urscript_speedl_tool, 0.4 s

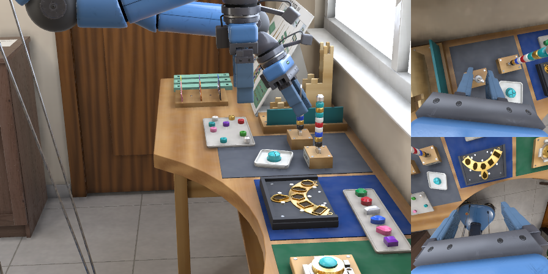R 60 326 1136, 2 100 0, 2 0 -100, 94. L 213 459 1425, 50 85 -19, -35 0 -94, 30. Base. Camera 553, -1 35 94, 100 3 0

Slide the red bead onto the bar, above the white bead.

speedl(in_tool([0.000, 0.000, 0.000, 0.00, 0.00, 0.00]), a=5) # right
rq_move(0) # right
speedl(in_tool([-0.043, -0.003, -0.044, 0.00, 0.00, 0.00]), a=5) # left
rq_move(173) # left
set_base([0.000, 0.000, 0.000])
